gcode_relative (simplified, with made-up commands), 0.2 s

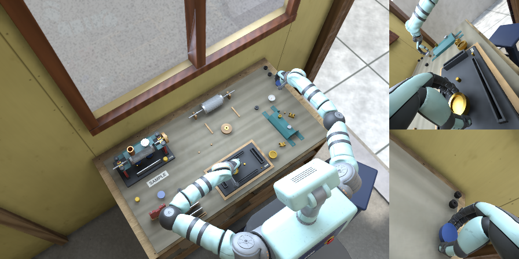R 679 -488 26, 0 0 -100, 96 -29 0, 32, tips 13 16 105, 20 61 106, 5 60 106. L 410 14 48, -3 -1 -100, -37 93 0, 44, tips 13 -11 105, 20 -67 106, 5 -67 106. Base. Camera 45 435 1609, 37 -22 -90, -55 -83 -3

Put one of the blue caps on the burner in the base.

T1 G91 G1 X0.0 Y0.0 Z0.0 A0.0 B0.0 C0.0 S15.4
T1 M100 (thumb) 0.9 9.7 -1.9
T1 M100 (index) -0.8 -4.4 -0.8
T1 M100 (middle) 0.0 -4.1 -0.9
T2 G91 G1 X0.0 Y0.0 Z0.0 A0.0 B0.0 C0.0 S48.0
